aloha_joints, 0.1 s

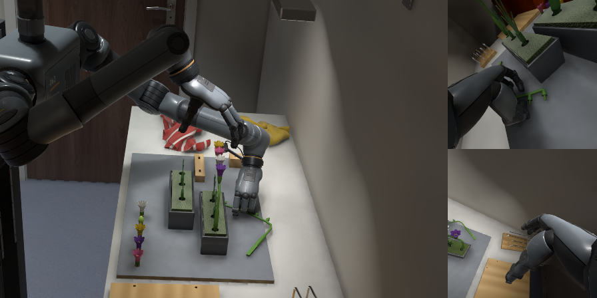R joints 73 80 -37 98 -99 88 -146, 560 -230 441, 0 0 -100, 100 0 0, 96, tips 17 -13 122, 29 106 123, 6 107 125, -18 107 121. L joints 40 28 -31 69 77 -74 -64, 617 122 11, 0 -3 -100, -7 100 -3, 9, tips 17 -28 107, 25 -63 109, 6 -44 75, -13 -40 66. Torso joints 725. Base. Camera 752 -1475 1092, -11 87 -48, 98 18 9
[0.699, 0.491, -0.539, 1.210, 1.348, -1.300, -1.109, 0.09, 0.017, -0.028, 0.107, 0.025, -0.063, 0.109, 0.006, -0.044, 0.075, -0.013, -0.040, 0.066, 1.272, 1.405, -0.641, 1.711, -1.724, 1.544, -2.551, 1.00, 0.017, -0.013, 0.122, 0.029, 0.106, 0.123, 0.006, 0.107, 0.125, -0.018, 0.107, 0.121, 0.725, 0.000, 0.000, 0.000]

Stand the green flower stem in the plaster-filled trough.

[0.699, 0.488, -0.540, 1.205, 1.349, -1.298, -1.112, 0.04, 0.017, -0.033, 0.107, 0.025, -0.058, 0.109, 0.006, -0.044, 0.075, -0.013, -0.040, 0.066, 1.272, 1.404, -0.642, 1.709, -1.725, 1.544, -2.552, 1.00, 0.017, -0.013, 0.122, 0.029, 0.106, 0.124, 0.006, 0.107, 0.125, -0.018, 0.107, 0.121, 0.725, 0.000, 0.000, 0.000]
